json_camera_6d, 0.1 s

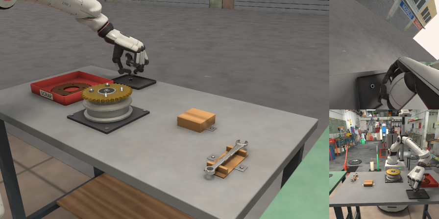R -126 -136 1284, 6 91 40, 99 -11 9, 0, tips 25 52 155, 26 80 157, 9 62 92, -14 58 83, -30 58 75. Base. Camera 409, -1 -92 -39
{"arm": {"position": [-0.126, -0.136, 1.284], "rotation": [-0.121, -0.394, 0.911, 0.991, -0.105, 0.086], "gripper": 0.000, "thumb": [0.025, 0.052, 0.155], "index": [0.026, 0.080, 0.157], "middle": [0.009, 0.062, 0.092], "ring": [-0.014, 0.058, 0.083], "little": [-0.030, 0.058, 0.075]}, "base": [0.000, 0.000, 0.000]}

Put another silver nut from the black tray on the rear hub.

{"arm": {"position": [-0.127, -0.140, 1.275], "rotation": [-0.121, -0.391, 0.912, 0.991, -0.104, 0.087], "gripper": 0.000, "thumb": [0.025, 0.056, 0.153], "index": [0.027, 0.077, 0.155], "middle": [0.009, 0.063, 0.092], "ring": [-0.015, 0.060, 0.082], "little": [-0.030, 0.058, 0.075]}, "base": [0.000, 0.000, 0.000]}
